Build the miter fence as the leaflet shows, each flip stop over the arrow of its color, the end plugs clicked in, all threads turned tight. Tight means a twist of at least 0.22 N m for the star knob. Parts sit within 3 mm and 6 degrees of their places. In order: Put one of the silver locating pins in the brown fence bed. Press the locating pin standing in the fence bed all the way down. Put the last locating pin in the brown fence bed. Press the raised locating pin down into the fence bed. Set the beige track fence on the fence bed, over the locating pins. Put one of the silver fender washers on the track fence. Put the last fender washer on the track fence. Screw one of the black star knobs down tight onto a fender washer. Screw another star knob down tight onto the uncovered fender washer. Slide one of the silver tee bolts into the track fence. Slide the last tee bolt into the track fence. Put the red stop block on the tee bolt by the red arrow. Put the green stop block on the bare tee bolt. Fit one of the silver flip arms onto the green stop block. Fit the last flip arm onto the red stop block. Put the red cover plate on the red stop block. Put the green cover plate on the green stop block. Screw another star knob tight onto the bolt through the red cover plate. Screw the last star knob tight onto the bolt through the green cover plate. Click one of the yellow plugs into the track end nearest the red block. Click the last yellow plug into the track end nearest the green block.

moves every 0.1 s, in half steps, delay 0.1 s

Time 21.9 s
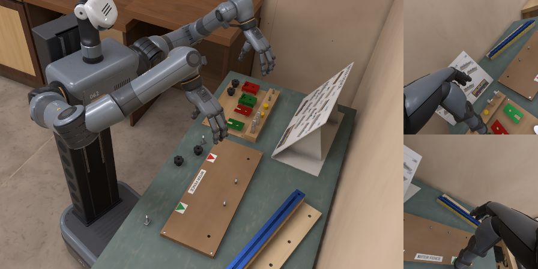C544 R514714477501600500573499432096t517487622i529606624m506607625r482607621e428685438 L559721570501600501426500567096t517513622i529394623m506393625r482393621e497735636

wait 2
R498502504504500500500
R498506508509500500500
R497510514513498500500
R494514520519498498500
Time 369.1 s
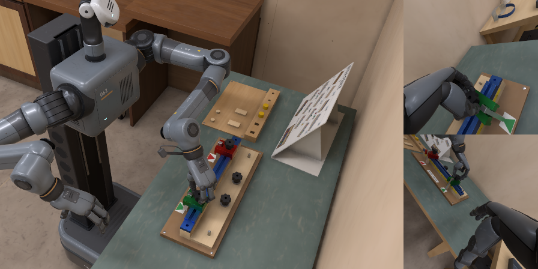C544 R429747412500600499600500491096t517487622i529606623m506607625r482607621e333733453 L513765449500600500444500583028t518476624i525432625m506432625r487460563e523714556

L499500502499590502500r500500497
L499498502497576501500e503492515
L499498502498560499500t497487497m500507498r500499497
L499498502500534500500
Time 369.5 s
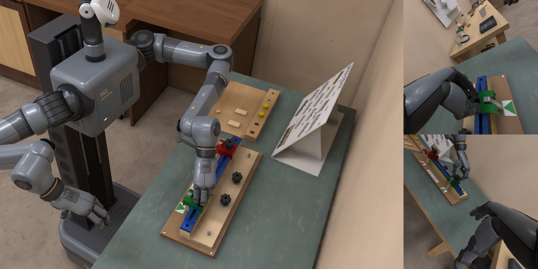C544 R430747412500600499600500491096t517487622i529606623m506607625r482607621e333734453 L513765450499600498500502600027t520475624i525432625m506432625r487460560e525714563

L502500501500512500500
Lt495488497r500499499
hold
L502500501501504498500
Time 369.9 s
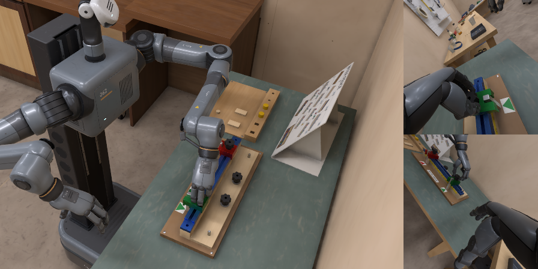C544 R429747412500600499600500491096t517487622i529606623m506607625r482607621e333734453 L513765450499600498510502599026t520475624i525433625m506432625r487458558e525714563

L502500501501524498500r500499499
L504498500503546499500
L506498501502568501500
L506500501500584500500t493488496i500505498
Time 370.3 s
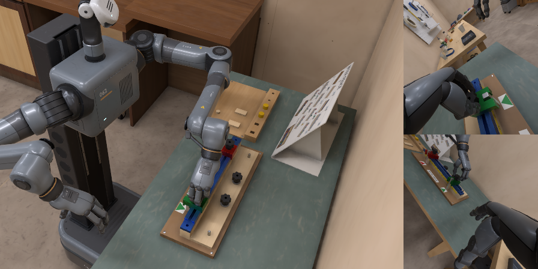C544 R429747412500600499600500491096t517487622i529606623m506607625r482607621e333734453 L513765450500600499532501595026t520475624i525434625m506432625r486457557e525715561

L507500499500592500500
L507498499500594500500
L512498495500594500500t490489497i500503499m500508497
L507500495500592500500
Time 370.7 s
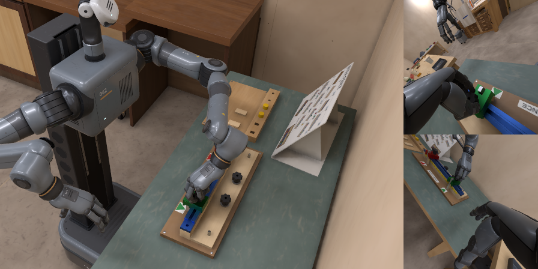C544 R429747413500600499600500491096t517487622i529606623m506607625r482607621e333734453 L513765451499600498584501554026t520475623i525433624m506431625r486457557e520720549

L502500496501578498500
L499500502503560499500t497488497i500509498m500507497
L499498506503534499500t501489498i500510498m500504499
L498500508501514498500
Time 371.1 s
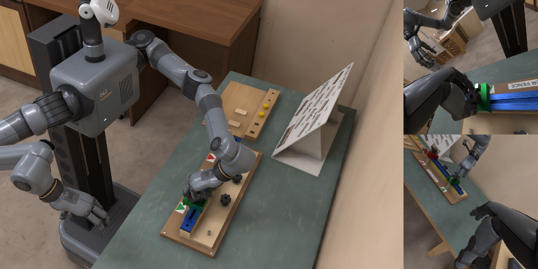C544 R429748412500600499600500491096t517487622i529606623m506607625r482607621e333734453 L513766449498600499600502506027t513476623i526431625m506434624r486457557e505718529

L501500507
L502500505t501486497m500503499
hold
Lt503487497
